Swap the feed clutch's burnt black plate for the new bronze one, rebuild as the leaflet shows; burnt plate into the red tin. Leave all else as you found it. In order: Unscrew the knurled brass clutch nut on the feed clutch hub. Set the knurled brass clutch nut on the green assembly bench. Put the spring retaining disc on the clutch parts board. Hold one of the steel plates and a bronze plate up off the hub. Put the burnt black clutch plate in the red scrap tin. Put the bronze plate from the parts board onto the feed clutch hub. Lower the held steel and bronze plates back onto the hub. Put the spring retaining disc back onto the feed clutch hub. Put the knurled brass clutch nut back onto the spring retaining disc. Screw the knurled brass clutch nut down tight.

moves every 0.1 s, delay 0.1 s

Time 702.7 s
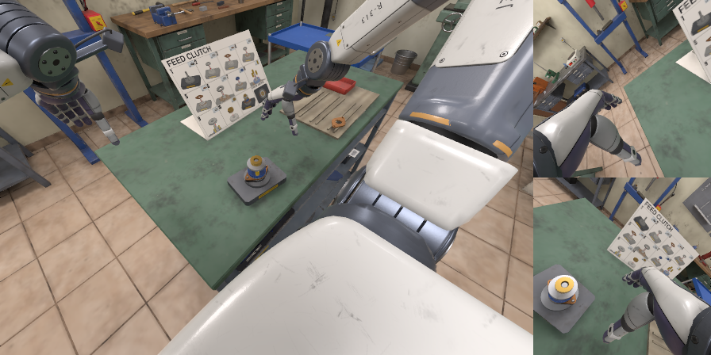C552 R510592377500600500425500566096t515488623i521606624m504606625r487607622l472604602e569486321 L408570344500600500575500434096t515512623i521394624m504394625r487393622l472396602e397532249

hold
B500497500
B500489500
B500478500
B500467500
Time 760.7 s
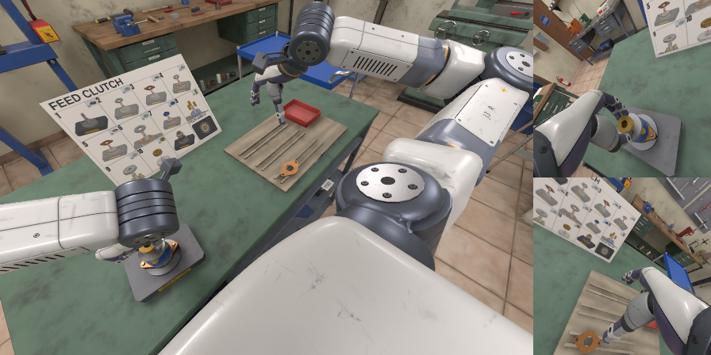C552 R501578373500600500439500579096t515488623i523606624m506606625r490540566l479539560e597543334 L435607292500600501600500498028t515476624i524433625m506433625r490457556l478458551e394534247

L500499500499463500500e518488514
L500498500499477500500
L500496500
L500496500499498499500
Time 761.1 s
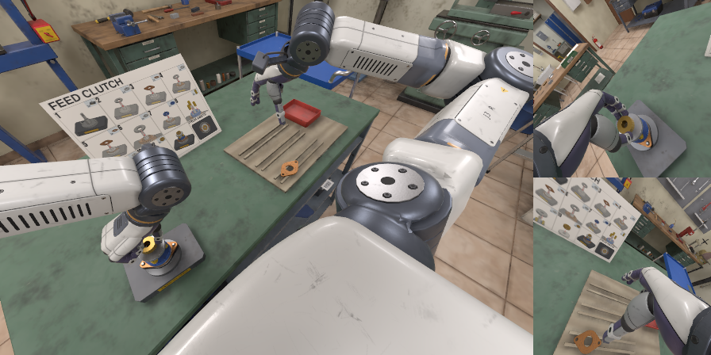C552 R501578373500600500439500579096t515488623i523606624m506606625r490540566l479539560e597543334 L435606291499600501591501541028t515476624i524433625m506433625r490457556l478458551e402527253

hold
L501500500t502488497i498506498m500506498
hold
hold
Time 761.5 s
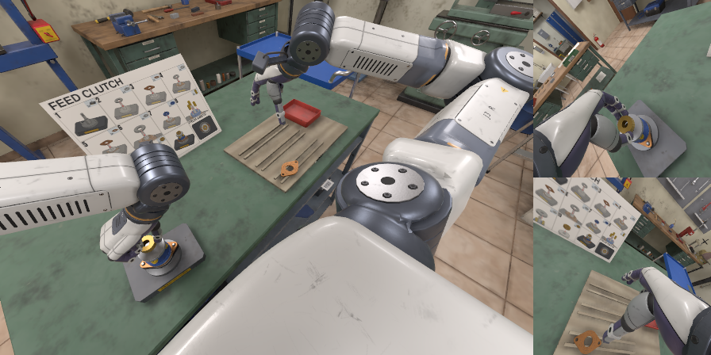C552 R501578373500600500439500579096t515488623i523606624m506606625r490540566l479539560e597543334 L435605292500600500591500542029t516476624i524432625m506433625r490457556l478458551e402527253

Lt500488498m500505499
hold
hold
hold
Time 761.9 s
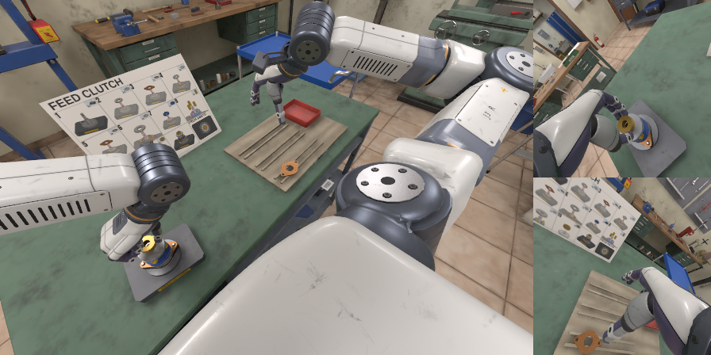C552 R501578373500600500439500579096t515488623i523606624m506606625r490540566l479539560e597543334 L435605291500600500591500542029t516476625i523432625m506432626r490457556l478458551e402527253

hold
hold
L500494500e502492499
L498489500e504484497
L492486499500503500500e502478492
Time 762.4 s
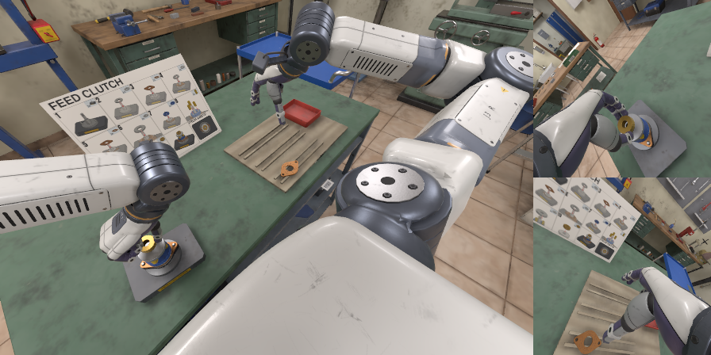C552 R501578373500600500439500579096t515488623i523606624m506606625r490540566l479539560e597543334 L435604292500600500591500542029t516476625i523432625m506432626r490457556l478458551e402526253

L485487499500507500500e496481486
L473493499500512500500t500486497m500507498
L462501498500517500500t500484496i499508498m500507497
L455508498500519500500t500483495i499509498m500508497e472505468
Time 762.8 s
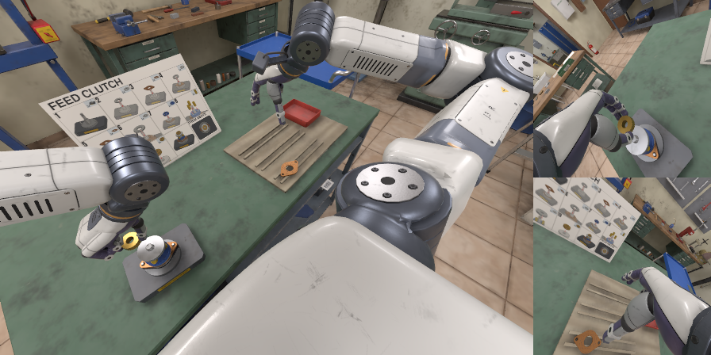C552 R501578373500600500439500579096t515488623i523606624m506606625r490540566l479539560e596543334 L425601291500600500596500527029t515476625i523432625m506433626r490457556l478458551e398519244

L454513498500520500500e472509467
L455518498500520500500
L456521498500520501500
L457524498500519501500
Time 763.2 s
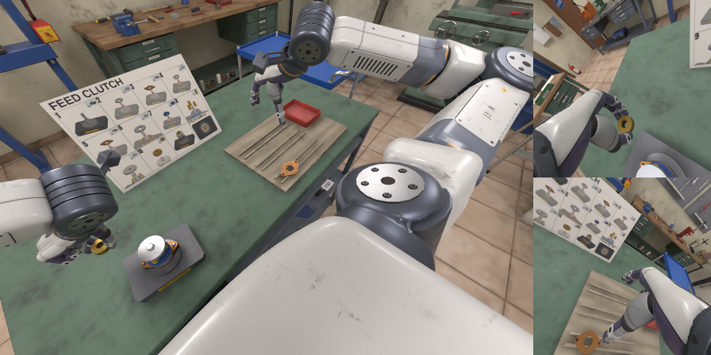C552 R501578373500600500439500579096t515488623i523606624m506606625r490540566l479539560e597543334 L409606291500600500600500502028t515476624i524432625m506433626r490457556l478458551e390522234

L457526498500519500500
L457527498501519500500
L457526498501518500500
L461526498500517500500
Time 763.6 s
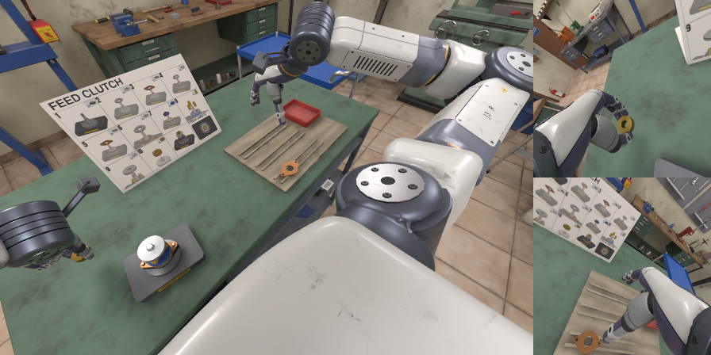C552 R501578373500600500439500579096t515488623i523606624m506606625r490540566l479539560e597543334 L389618290500600499596500472028t515476624i524433625m506433626r490457556l478458551e380529218

L466525499500515500500e488524474
L477526499501510500500e490529481
L488525500501505500500e494524491
L496519501e498517501
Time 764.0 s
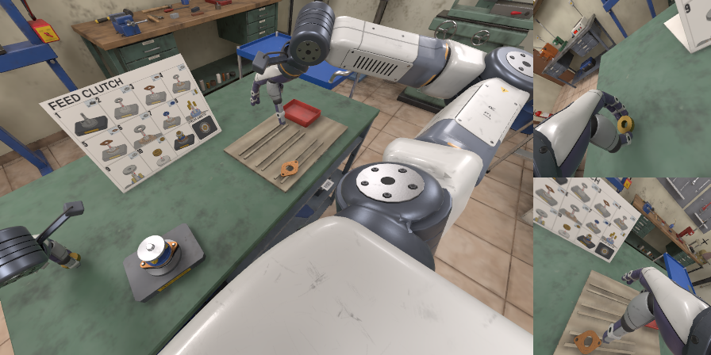C552 R501578373500600500439500579096t515488623i523606624m506606625r490540566l479539560e597543334 L379628289500600499591499458028t515476624i524433625m506433626r490457556l478458551e377537211

L500512501t501487497i499506498m500506498e499508501
Lt500496499i500502499m500502499e500505502
Lt500501500i500499500m500499500
Lt500503500i500497500m500497500
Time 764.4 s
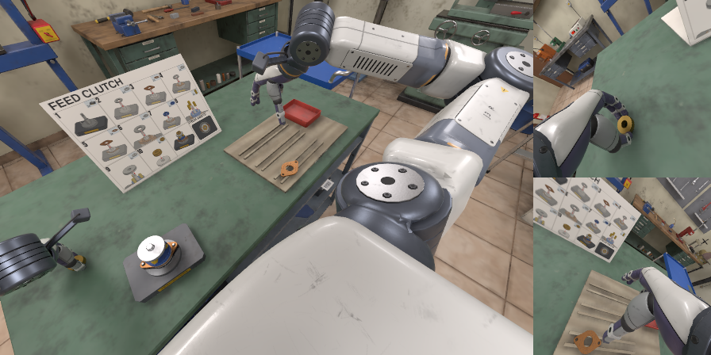C552 R501578373500600500439500579096t515488623i523606624m506606625r490540566l479539560e597543334 L379632290500600499590500457030t515477624i524432625m506432626r490457556l478458551e376542211

Lt500505500i500495500m500495500
Lt500508500i500491500m500491500r500502504l500501504
L500500500t500505500i500494500m500493500r500501504l500501503
Lr500502507l501502505
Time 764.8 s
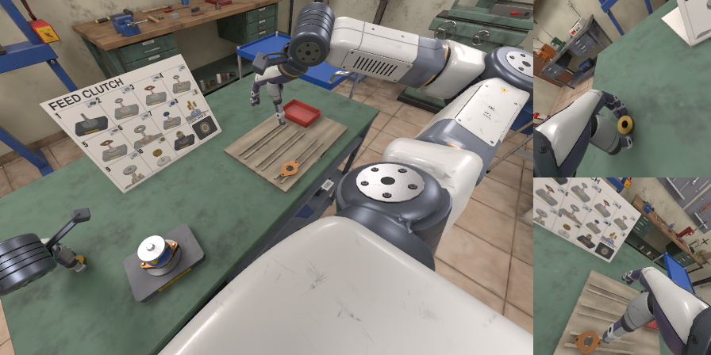C552 R501578373500600500439500579096t515488623i523606624m506606625r490540566l479539560e597543334 L379632290500600500591500458044t514483624i524424625m506424626r490458558l478459553e376542211

Lt501499500l500500503
Lr500500504l500500503
L500499500r500500502l500500503
L500495500r500500502l500500502
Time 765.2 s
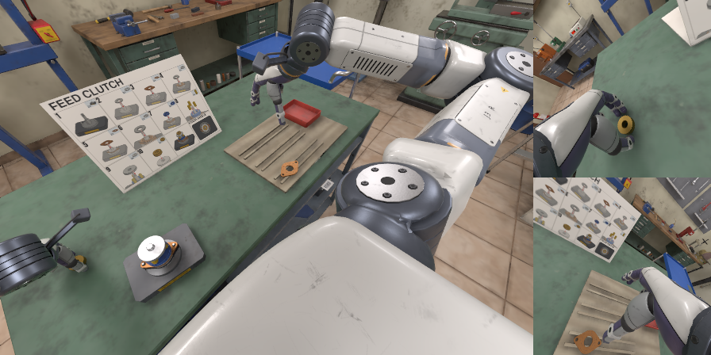C552 R501578373500600500439500579096t515488623i523606624m506606625r490540566l479539560e597543334 L379632290500600500591500458046t515484624i524423625m506422626r490459564l478460557e376542211

L500489500
L500481500r500500501l501500501
L500475500l501501501e501484494
L501477500e502483496
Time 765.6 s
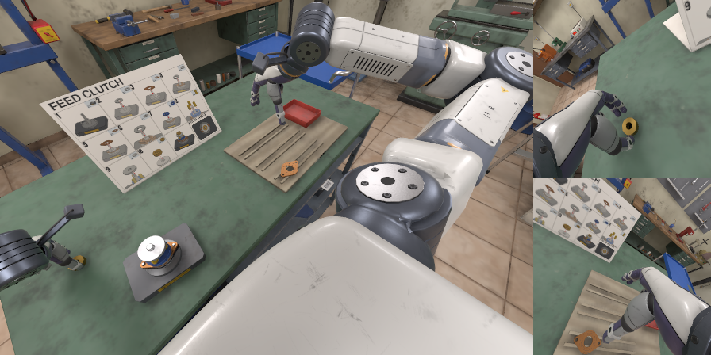C552 R501578373500600500439500579096t515488623i523606624m506606625r490540566l479539560e597543334 L378627290500600500591500458046t515483624i524423625m506422626r490460565l479460559e376540210

L500484500e501490496
L500493500e500497497
Le500498499
L500500500
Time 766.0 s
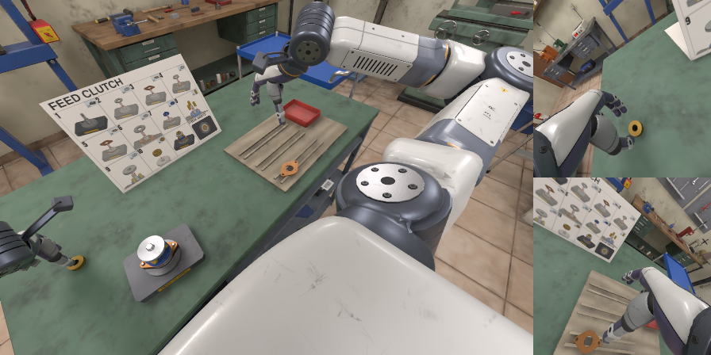C552 R501578373500600500439500579096t515488623i523606624m506606625r490540566l479539560e597543334 L378621290500600500591500458046t515483624i524423625m506422626r490460566l479461559e376535208

hold
hold
R499500499
R496501498499500501500
R490503494497500501500
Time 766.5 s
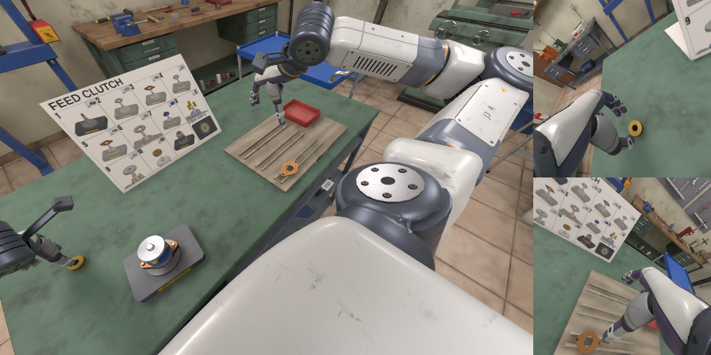C552 R501578373500600500439500579096t515488623i523606624m506606625r490540566l479539560e596543335 L378621290500600500591500458046t515483624i524423625m506422626r490460566l479461559e376535209

R484505489496499502500
R477507484494499503500
R470507479493499504500
R465507474492499504500
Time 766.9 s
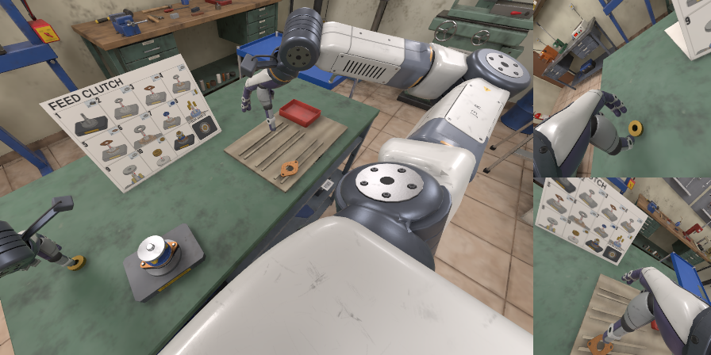C552 R494581368496600493438503578096t515488623i523606624m506606625r490540566l479539560e593545338 L378621290500600500591500458046t515483624i524423625m506422626r490460566l479461559e376535209

R461506468491499503500
R459506462491499502500e462512528 Le500500499
R457504457491498501500e456508529
R458501453493498501500e451503527
